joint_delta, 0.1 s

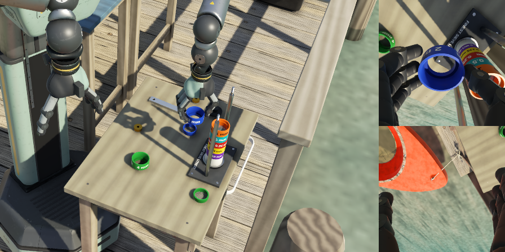R joints -40 141 55 108 -78 35 61, 497 -244 432, 0 0 -100, 0 100 0, 126, tips 0 -75 145, 23 74 147, 0 74 147, -23 74 147. L joints 102 38 -114 106 -71 4 31, 509 204 198, 1 0 -100, 58 82 1, 55, tips 0 36 145, 23 -32 146, 0 -36 147, -23 -32 146. Torso joints 796. Base. Camera 1297 -751 1334, -46 55 -70, 69 72 11

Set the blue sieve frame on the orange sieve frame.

R506503501494494508494500 L564487462452503568461485t500498500i500500500m500505500r500500500 T493 B500500500
